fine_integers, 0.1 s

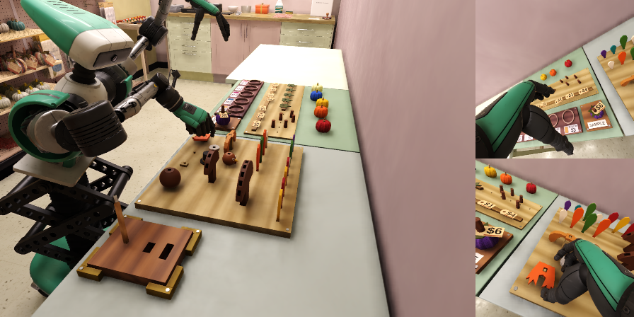R 496 -24 38, 9 33 -94, 96 -27 0, 41, tips 15 9 125, 15 85 126, 6 44 74, -10 40 66, -22 39 60. L 519 196 312, 0 0 -100, -100 0 0, 96, tips 15 12 123, 21 -106 124, 4 -106 125, -13 -107 122, -28 -104 102. Base. Camera 600 -956 502, 2 86 -52, 100 -1 2
49605,-2350,3820,-23186,-17523,-4058,4062,1526,883,12474,1511,8528,12557,620,4361,7428,-1022,4049,6614,-2179,3864,5991,51886,19610,31184,22218,-22200,-6,9600,1509,1202,12308,2107,-10567,12423,399,-10621,12530,-1252,-10690,12154,-2813,-10438,10221,0,0,0

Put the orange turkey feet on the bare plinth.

49536,-2353,3277,-23185,-17529,-4051,4085,1529,873,12472,1514,8547,12557,620,4358,7364,-1030,4085,6609,-2153,3855,5988,51908,19618,31174,22219,-22198,-5,9600,1509,1202,12308,2107,-10567,12423,399,-10621,12530,-1252,-10690,12154,-2813,-10438,10221,7,12,4
